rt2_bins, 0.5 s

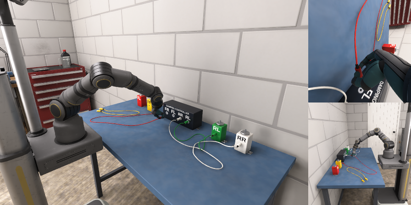R 551 -123 59, 54 -24 -81, 0 96 -28, 4, tips 15 27 90, 15 49 92, 5 38 53. Base. Camera -122 -855 526, 60 72 -34, 76 -65 -2

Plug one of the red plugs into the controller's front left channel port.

0 173 128 115 128 129 129 255 128 128 128 128 128 128 128 128 128 128 128 128
